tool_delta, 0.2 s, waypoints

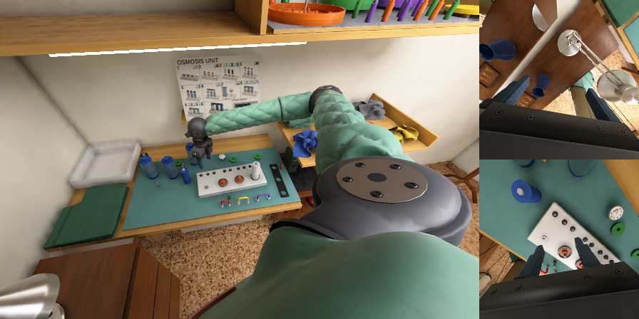R -170 663 612, 0 100 0, 40 0 92, 60. L -642 322 -114, 0 100 0, 73 0 68, 110. Base. Head -43 46. Camera 836, 0 73 69, 100 0 0

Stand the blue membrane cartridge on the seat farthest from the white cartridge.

R548477501499500495500 L500500500 B500500500 E501500
